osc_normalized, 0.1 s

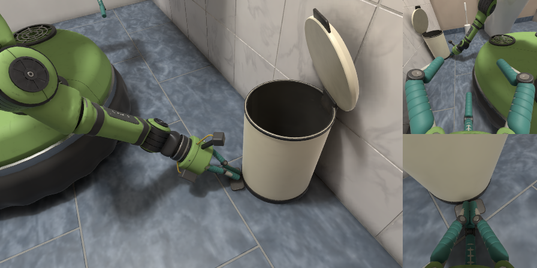R 453 -445 28, 68 -45 -58, -24 -88 41, 2. L 299 99 319, -12 -97 -22, -93 3 35, 102. Camera 247 -774 609, 24 63 -74, 90 -43 -7

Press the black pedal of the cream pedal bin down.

[0.000, 0.000, 0.031, 0.000, 0.000, 0.000, 1.00, 0.000, 0.000, 0.000, 0.000, 0.000, 0.000, -1.00]
